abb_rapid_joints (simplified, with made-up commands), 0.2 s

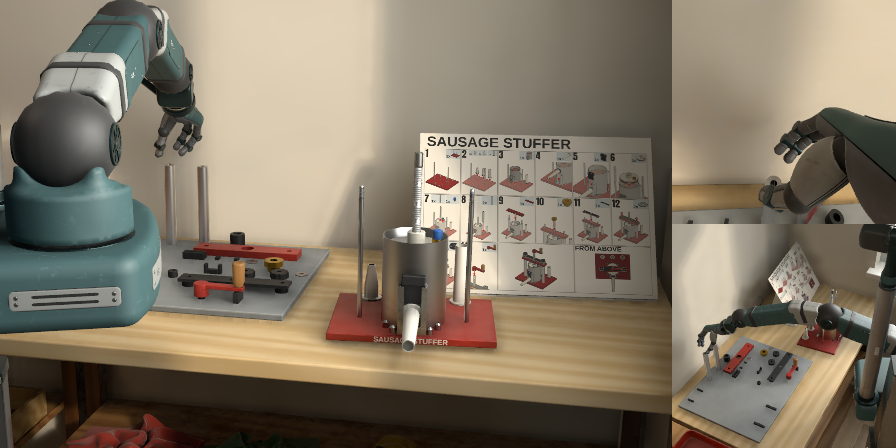R joints -79 66 44 23 46, 190 826 1059, -36 38 -85, 72 69 0, 40, tips 15 19 124, 24 75 125, 6 74 125. Torso joints 730. Base. Camera 149 -1077 1391, 19 95 -25, 98 -19 1
MoveAbsJ [-78.6,66.5,43.5,22.8,46.0], v10, fine, tool0;
g_MoveTo 40.1;
Set_thumb [15.1,19.4,124.3];
Set_index [23.9,74.5,125.1];
Set_middle [6.0,74.4,125.2];
Set_torso [730.0];
Set_base [0.0,0.0,0.0];

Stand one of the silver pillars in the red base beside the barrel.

MoveAbsJ [-78.7,68.6,43.6,20.7,46.1], v150, fine, tool0;
Set_thumb [15.2,19.6,124.3];
Set_index [23.8,74.1,125.0];
Set_middle [6.0,74.0,125.1];
